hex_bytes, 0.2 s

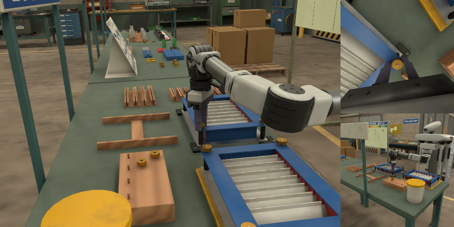R 86 406 956, 0 100 -1, -44 -1 -90, 37. Base. Camera 488, -1 36 93, 100 3 0

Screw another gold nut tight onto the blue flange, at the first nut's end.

7FF8007F3800800800A46800800800
